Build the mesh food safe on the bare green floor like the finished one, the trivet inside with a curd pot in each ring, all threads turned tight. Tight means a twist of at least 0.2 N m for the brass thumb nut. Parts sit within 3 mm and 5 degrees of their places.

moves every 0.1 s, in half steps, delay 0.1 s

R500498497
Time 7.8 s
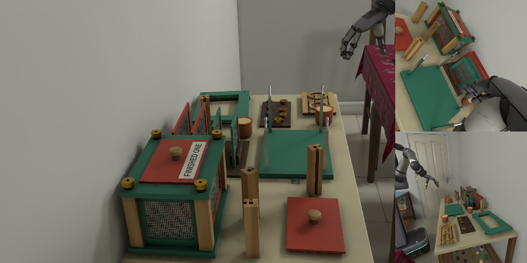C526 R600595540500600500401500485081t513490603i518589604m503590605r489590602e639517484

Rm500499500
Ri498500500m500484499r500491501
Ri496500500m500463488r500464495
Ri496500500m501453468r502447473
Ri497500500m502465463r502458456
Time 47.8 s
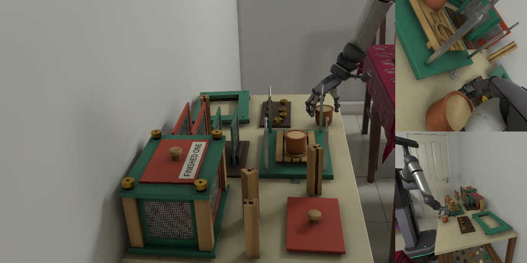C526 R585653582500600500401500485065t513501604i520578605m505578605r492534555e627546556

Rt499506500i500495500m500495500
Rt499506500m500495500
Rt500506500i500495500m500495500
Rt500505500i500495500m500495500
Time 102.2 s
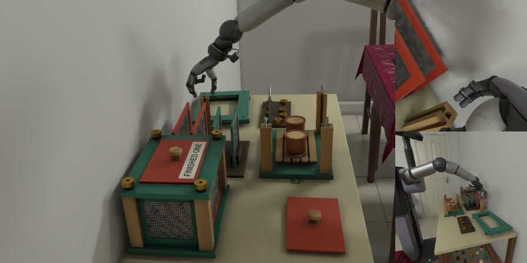C526 R492631582500600500400500495041t512512604i520566606m505566606r492534555e582555589

R500532497
hold
R503508498
hold
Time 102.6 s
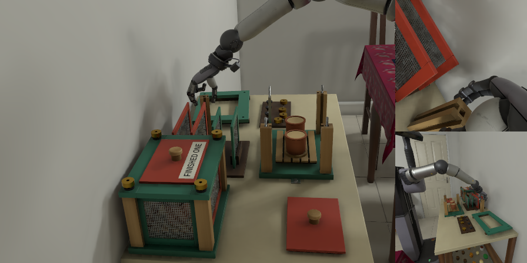C526 R492636582500600500400500495041t512512604i520566606m505566606r492534555e581558588

Rt500505500i500495500m500495500
Ri500494500
Rt500505500i500494500m500494500
Rt500504500i500494500m500494500
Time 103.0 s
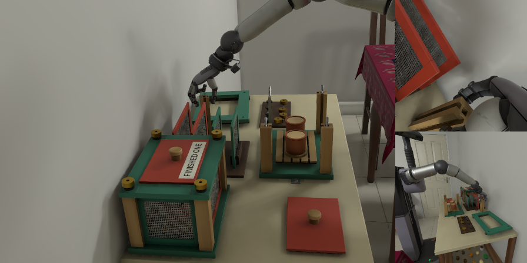C526 R492637582500600500400500495034t512516604i520562606m505563606r492534555e581558588

Rt500504500i500494500m500494500
Rt500504500i500493500m500494500
Rt500499500i500497500m500494500
Rt500503499i500497499m500499499
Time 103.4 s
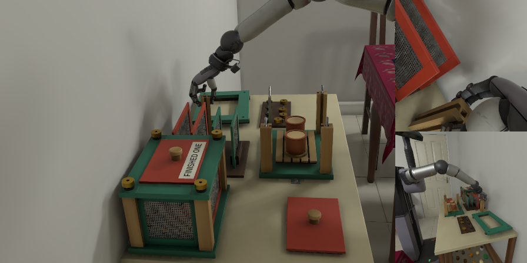C526 R492637582500600500400500495025t512519605i520556606m505556606r492534555e581558588

R500498497t501510498i499496498m500498498r500500499
Rt502515497i499495498m500497498r500500497
Rt502515497i499494498m500495498
Ri499493498m499494498
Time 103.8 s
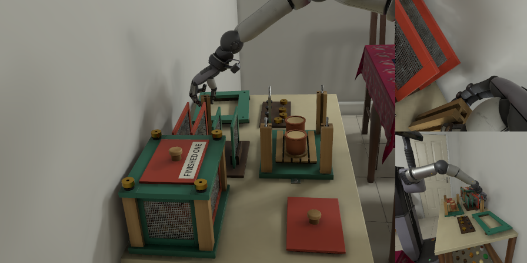C526 R492637582500600500400500495023t512520604i520555605m506555605r492534554e581558588

Rt501513497i499492498r500500498
Rr500500498
Rm500494498r500500498
hold
R502492499r500500498
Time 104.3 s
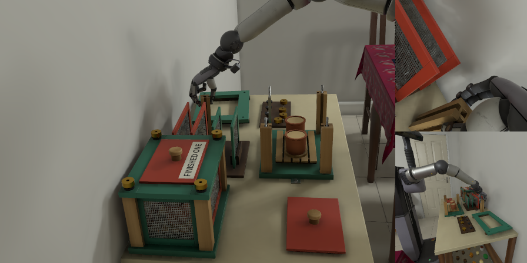C526 R492637582500600500400500495022t512520604i520555605m505555605r492534550e581558588

R502470499
R505442496e517472512
R515408493r500501498e529446515
R528384491500504500500
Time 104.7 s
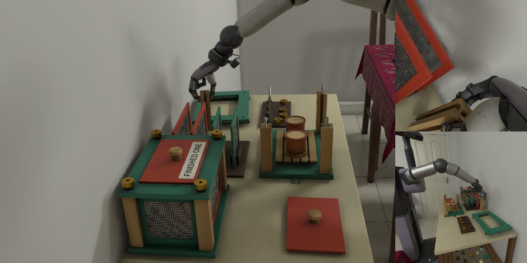C526 R492629582500600500400500495022t512520604i520555605m505555605r492534548e583553590

R552378485500506500500
R573384477500510500500
R594400471500512500500
R608412467500516500500e591392487
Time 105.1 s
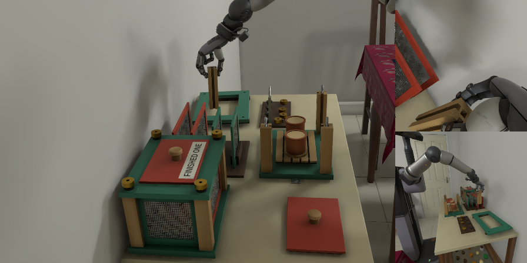C526 R501611579499600500400499499022t512520604i520554605m505555605r492535547e591540590

R616422466499516498500e597398481
R620426465500518497500e602408475
R620428465500518497500
R617432465500518497500
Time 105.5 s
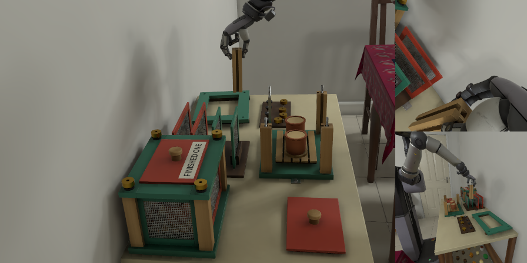C526 R520597574499600500400499509022t512520604i520554605m505555605r492535547e607521587

R610448466500516497500e604464498
R598468470500512497500e588520561
R565496480500508500500e550552585
R531514491e516554573
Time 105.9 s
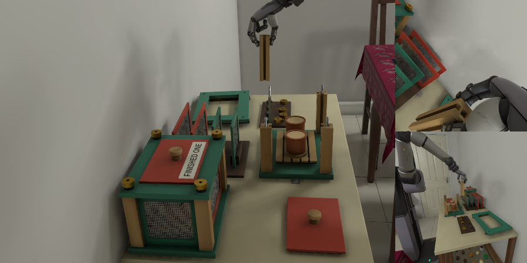C526 R539589568500600500402500517022t512520604i520554605m505555605r492535547e625514586

R508518497500502500500e497534538
hold
hold
R500500497
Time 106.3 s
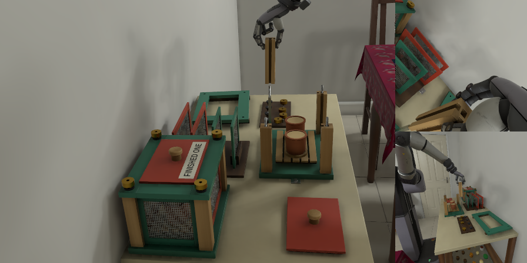C526 R541592567500600500402500519022t512520604i520554605m505555605r492535547e627521596

hold
hold
R496504498500500497500
R493510498
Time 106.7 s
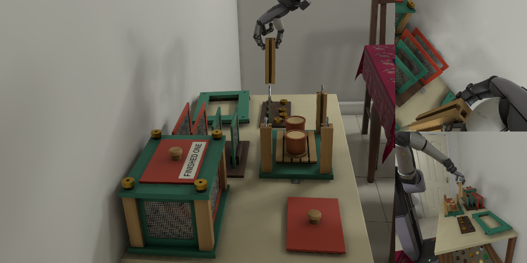C526 R541592567500600500402500519022t512520604i520554605m505555605r492535547e627521596

R493516498
R496520498499500498500
R499528498
R500536497
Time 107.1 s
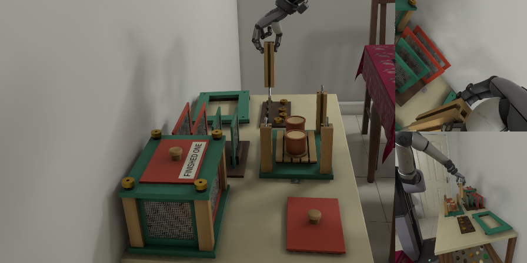C526 R540595567501600499402502519022t512520604i520554605m505555605r492535547e625521595

R500542497
R500542497
R500530497
hold
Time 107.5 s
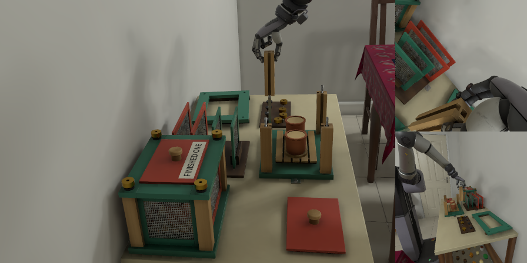C526 R540602567502600499402502519022t512520604i520554605m505555605r492535547e621522595

hold
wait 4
R499500498
Rt500513496i499493498m500495498r500501500
hold
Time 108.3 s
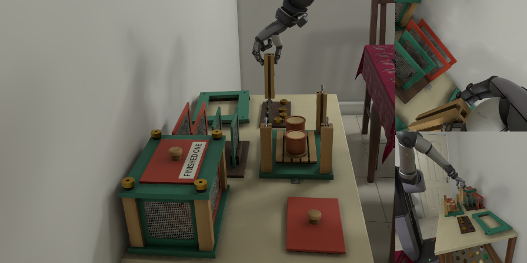C526 R540603567502600499402502519022t512520604i520554605m505555605r492535547e620522595

R499498498
hold
hold
R500520497
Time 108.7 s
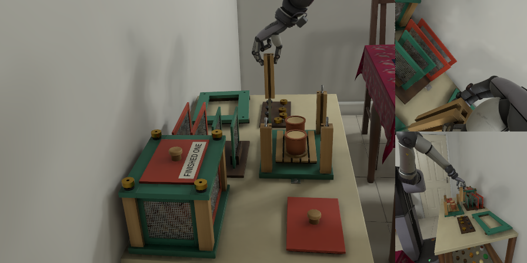C526 R540603567502600499402502519022t511521604i520554605m506555605r492536547e620522595

R502542496501502502500e476514506
R502564496
R500574497501504502500
R500578497
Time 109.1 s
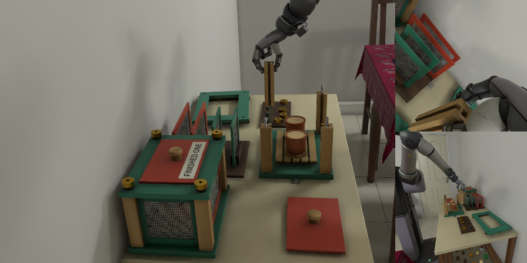C526 R540613567501600500402501520022t511521604i520554605m506555605r492536547e615525596

R502578496500504500500
R502576496
R502570496500502503500
R502556496500502503500t502513497
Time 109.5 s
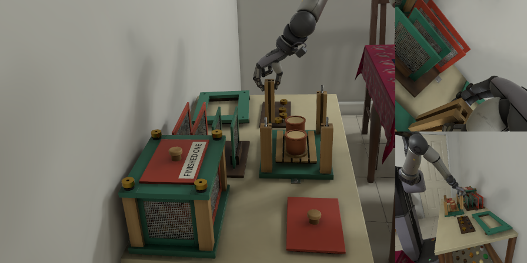C526 R540625567501600500402501522022t511521604i520555605m506555605r492536547e609531598

R502540496
R502528496
R500520497
R500514497
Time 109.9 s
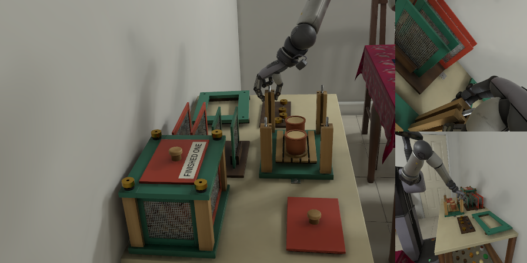C526 R540632567500600500403500522022t511521604i520555605m506555605r492536547e604538600

hold
Rt504513497
hold
hold
R500498497
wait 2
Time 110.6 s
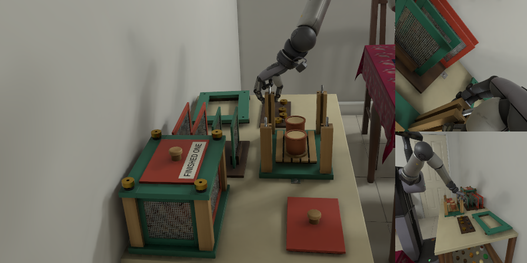C526 R540633567500600500403500522022t511520604i520555605m506555605r492536547e604539601

hold
Rt502508499i500496499m500497499
Rt500501500i500499500m500499500
Rt500499500i500501500m500501500
R500500497t500498500i500503500m500503500
Rt500497500i500504500m500504500
Rt501496500i500507500m500506500r500499501
Rt501496500r500499504
Rt501499500r500499504
